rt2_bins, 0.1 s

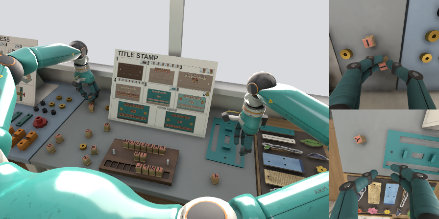R 467 -321 904, 0 -1 -100, 99 15 0, 28, tips 0 -23 145, 12 22 147, -12 22 147. L 658 348 839, 0 1 -100, 4 100 1, 9, tips 0 13 145, 12 -10 145, -12 -16 147. Base. Camera -77 -196 1451, 76 19 -63, 25 -97 1

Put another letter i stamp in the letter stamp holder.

0 128 128 128 128 128 128 198 128 128 128 128 128 128 128 128 128 122 122 139 125 126 114 234 128 129 128 128 127 128 128 127 128 128 128 128
